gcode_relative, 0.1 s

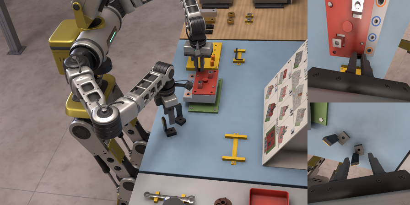R 355 -195 970, 0 0 -100, 51 -86 0, 50. L 427 106 972, 0 1 -100, -100 9 0, 12. Base. Camera 670 -1291 2017, -24 72 -65, 97 22 -12

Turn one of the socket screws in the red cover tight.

T2 G91 G1 X0.0 Y0.0 Z0.0 A0.0 B0.1 C-12.3 S0.1
